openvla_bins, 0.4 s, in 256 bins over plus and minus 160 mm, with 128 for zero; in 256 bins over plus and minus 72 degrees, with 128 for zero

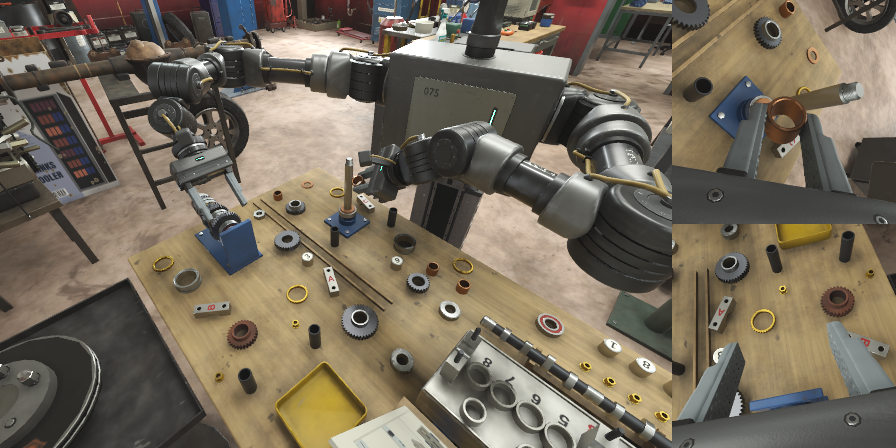R -230 -34 642, 51 86 2, -74 45 -51, 67. L 60 -98 730, -50 7 86, 31 -91 26, 28. Base. Camera 618, 0 -75 -67

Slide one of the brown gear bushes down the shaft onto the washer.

128 128 128 128 128 128 155 116 70 140 105 129 183 40 128 128 128
